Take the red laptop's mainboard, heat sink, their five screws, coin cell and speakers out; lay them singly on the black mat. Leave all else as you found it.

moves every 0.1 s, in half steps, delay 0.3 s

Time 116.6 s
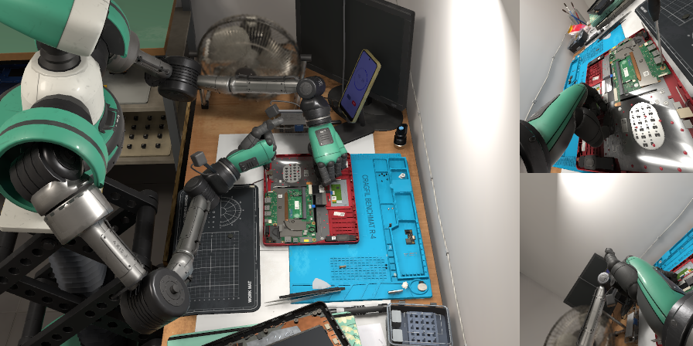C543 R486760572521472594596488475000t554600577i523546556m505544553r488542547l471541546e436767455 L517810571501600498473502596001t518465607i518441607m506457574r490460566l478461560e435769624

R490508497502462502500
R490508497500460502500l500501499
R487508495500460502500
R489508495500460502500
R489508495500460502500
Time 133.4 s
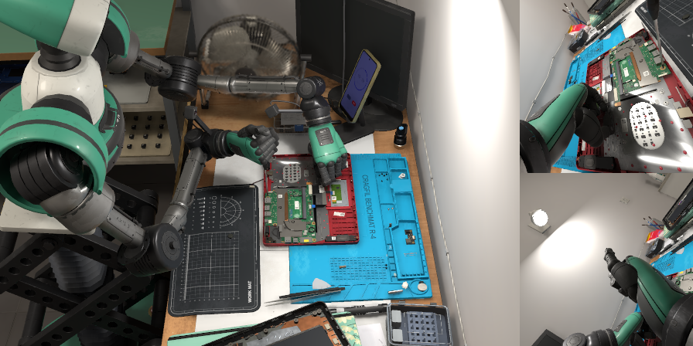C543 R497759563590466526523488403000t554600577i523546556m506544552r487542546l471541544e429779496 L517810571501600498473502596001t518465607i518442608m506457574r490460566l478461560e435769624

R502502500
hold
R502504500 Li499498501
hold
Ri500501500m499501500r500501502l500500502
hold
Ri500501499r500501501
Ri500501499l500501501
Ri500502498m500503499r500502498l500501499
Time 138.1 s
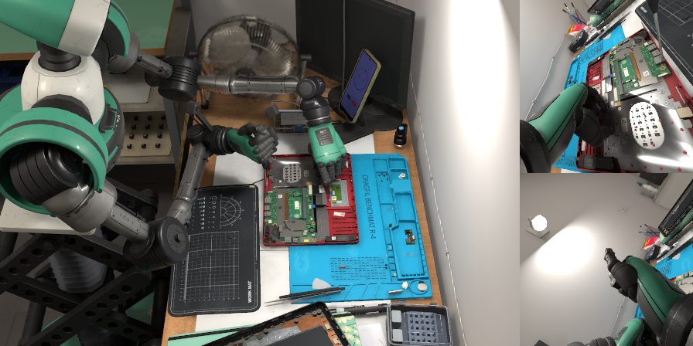C543 R497758561593466516513488402000t554600577i523546556m505544553r488542547l471541544e433777499 L517810571501600498473502596001t518465607i518441608m506457574r490460566l478461560e435769624

R500504502500492500500
R500504502500492500500
R500504502500492500500e491508491 Li499499502
R500504502500494500500e487510493
R502504502500494500500e485510495
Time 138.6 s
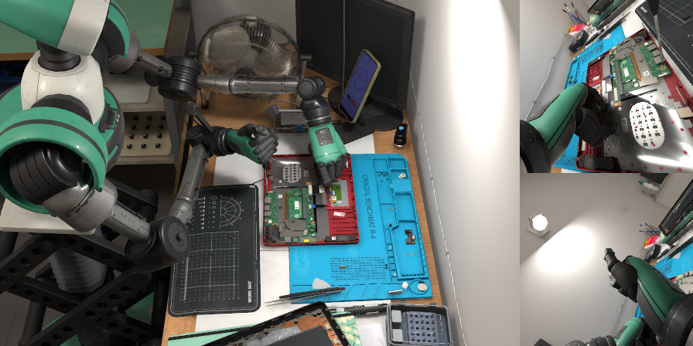C543 R497758562591465521518488402000t554600577i523546556m505544553r488542547l471540544e433777497 L517810571501600498473502596001t518465607i518442608m506457574r490460566l478461560e435769624

L498512502
R500504500500496500500
R500502500
Li500498501
Ri500501500m500501500r500501501l500500502
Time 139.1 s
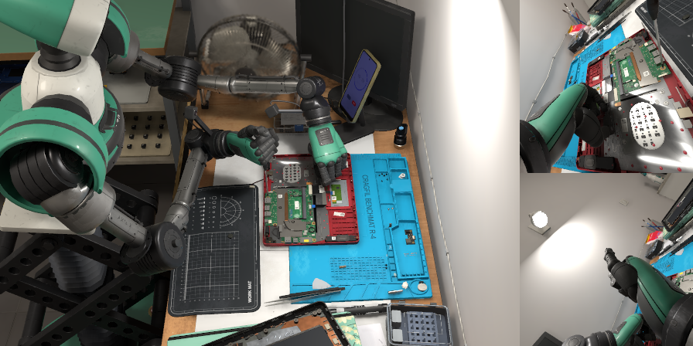C543 R497759562590465525522488403000t554600577i523546556m505544553r488542547l471540544e431778496 L517810571501600498473502596001t518465607i518442609m506457574r490460566l478461560e435769624

hold
hold
R502502500l500501501 Li499498501
R504502502500498500500i501502498m500502499r499502498l500501497
R502504504500492500500
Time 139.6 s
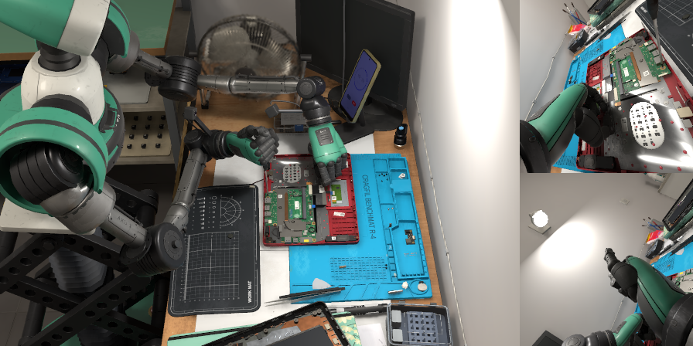C543 R497759563590466525523488403000t554600577i523546557m505544553r488542548l471540546e431779495 L517810571501600498473502596001t518465607i518441608m506457574r490460566l478461560e435769624

R500504504500484500500i500501500m500501500r500501501l500500501
R497504506500474500500i500501499m500501500r500501501
R495502509500466498500l500501501 Li500499501
R493502509502462498500i500501499r500501500l500501501
R493504507502462498500i500502498m500503499r500502498l499502496
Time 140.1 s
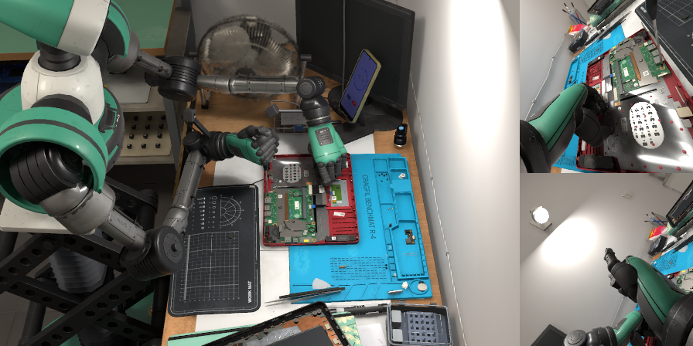C543 R497760564588466535532488406000t554600577i523546557m505544553r488542548l471540546e431779491 L517810571501600498473502596001t518465607i518441608m506457574r490460566l478461560e435769624

R493504509500460500500
R493504507500460498500
R491504507502460498500l500501499 Li499499501
R489504507502460500500
R488504505500460500500
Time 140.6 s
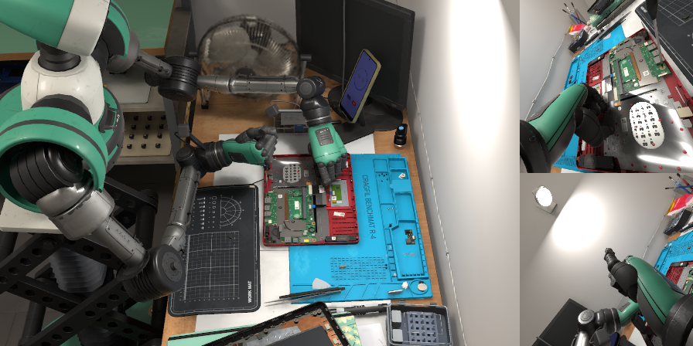C543 R494759567574466559559488420000t554600577i523546556m505544553r488542547l471541544e432778480 L517810571501600498473502596001t518465607i518441608m506457574r490460566l478461560e435769624

R490504503500462500500
R490504503500462500500
R488504503502460500500
R488504503502460500500
R488504501500460500500
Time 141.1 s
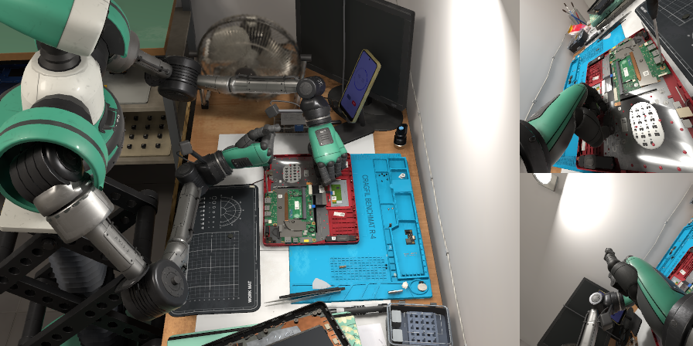C543 R490759569548466581583488446000t554600577i523546556m505544553r488542547l471540544e435773464 L517810571501600498473502596001t518465607i518441608m506457574r490460566l478461560e435769624

R488504501500460500500
R488504499500460500500
R488504499500460502500 Li500500501
R490504497500462502500
R492504499500468502500
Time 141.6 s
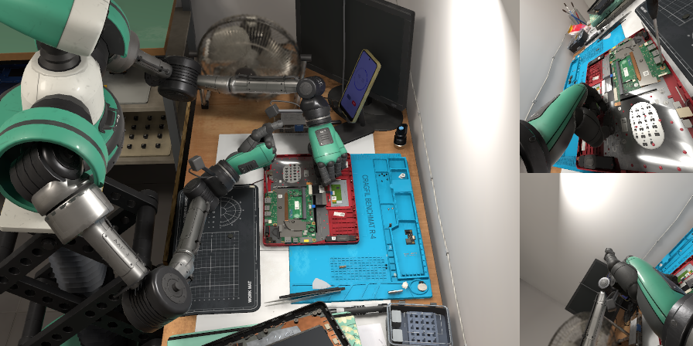C543 R486759570521466592596487473000t554600577i523546556m505544553r488542547l471540544e437766456 L517810571501600498473502596001t518465607i518441608m506457574r490460566l478461560e435769624

R494504499500476502500
hold
hold
Li499499502
hold
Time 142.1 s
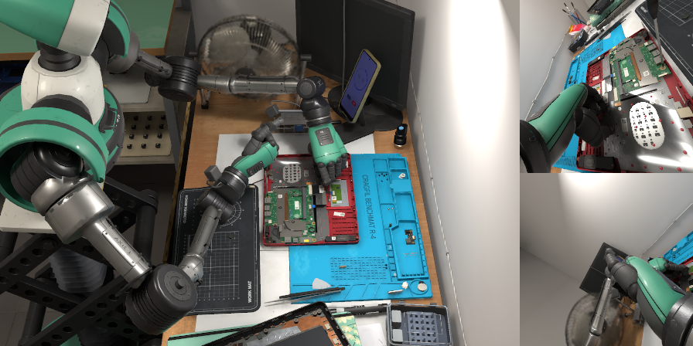C543 R483759570496466594599488499000t554600577i523546556m505544553r488542547l471541544e441759450 L517810571501600498473502596001t518465607i518442608m506457574r490460566l478461560e435769624

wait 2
R502504500500498502500
R500504498500492502500
R498504498502484502500
R494504497502474502500 Li500499501
R492506497500466502500
R491506495500462502500
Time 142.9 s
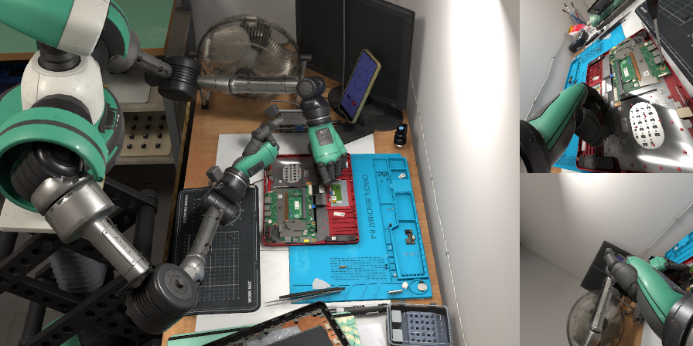C543 R483759570493467594599488504000t554600577i523546556m505544553r488542547l471540544e442757449 L517810571501600498473502596001t518465607i518441608m506457574r490460566l478461560e435769624

R491504495500462502500
R491504493500462502500 Li499499500
R491504493500460502500
R493504493500460502500
R493504491500460502500
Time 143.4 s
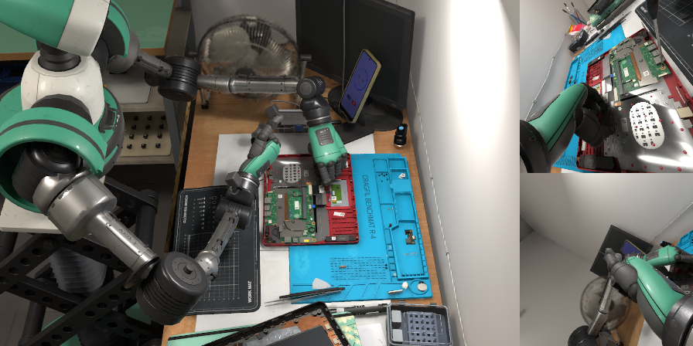C543 R479759568466466588594488532000t554600577i523546556m505544553r488542547l471541544e449746448 L517810571501600498473502596001t518465607i518441608m506457574r490460566l478461560e435769624

R493504491500462502500
R493504491500460502500
R495504490500460502500
R497504490500460502500 Li499499502
R497502490500462500500
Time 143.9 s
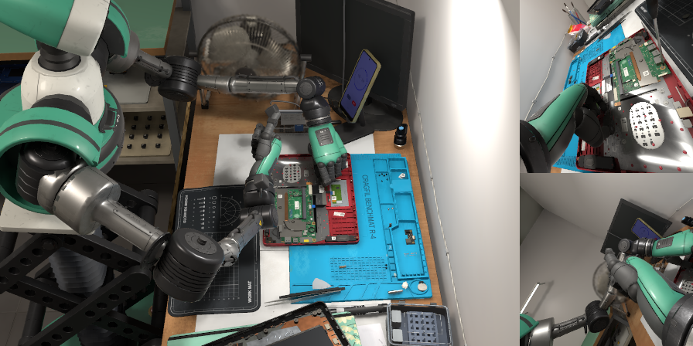C543 R476759566439466572578488561000t554600577i523546556m505544553r488542547l471540544e457737454 L517810571501600499473502596001t518465607i518441607m506457574r490460566l478461560e435769624

R497504490500462500500
R497504488500460502500
R497502488500460502500
R499502488500460502500
R501502490500462502500
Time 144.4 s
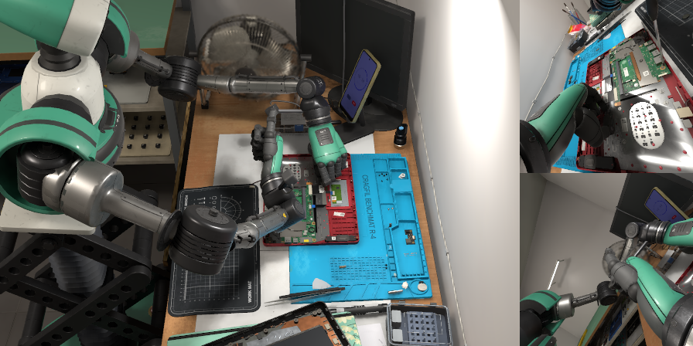C543 R474759562419467548554488584000t554600577i523546556m505544553r488542547l471540544e462734464 L517810571501600499473502596001t518465607i518441608m506457574r490460566l478461560e435769624

R501504492502468502500
R501504494502478502500
R500502496500488500500
hold
R502502500500498502500
